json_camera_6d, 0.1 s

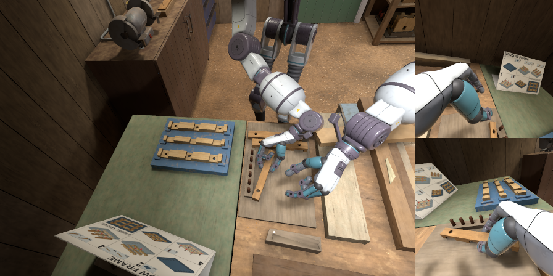R 252 120 948, -18 95 27, -89 -27 36, 11, tips 22 36 153, 23 80 155, 9 54 92. L 260 139 697, -62 34 70, 18 -81 56, 28, tips 22 -24 153, 22 -92 155, 9 -55 93. Camera 892, -13 -60 -79
{"right": {"position": [0.252, 0.120, 0.948], "rotation": [-0.415, 0.174, -0.893, -0.892, -0.269, 0.362], "gripper": 0.011, "thumb": [0.022, 0.036, 0.153], "index": [0.023, 0.080, 0.155], "middle": [0.009, 0.054, 0.092]}, "left": {"position": [0.260, 0.139, 0.697], "rotation": [-0.759, -0.477, -0.444, 0.184, -0.811, 0.556], "gripper": 0.028, "thumb": [0.022, -0.024, 0.153], "index": [0.022, -0.092, 0.155], "middle": [0.009, -0.055, 0.093]}}

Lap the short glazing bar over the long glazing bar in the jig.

{"right": {"position": [0.252, 0.120, 0.949], "rotation": [-0.415, 0.175, -0.893, -0.892, -0.269, 0.362], "gripper": 0.000, "thumb": [0.022, 0.050, 0.149], "index": [0.025, 0.067, 0.151], "middle": [0.009, 0.054, 0.088]}, "left": {"position": [0.260, 0.140, 0.697], "rotation": [-0.759, -0.477, -0.444, 0.184, -0.811, 0.556], "gripper": 0.028, "thumb": [0.022, -0.024, 0.153], "index": [0.022, -0.092, 0.155], "middle": [0.009, -0.055, 0.093]}}
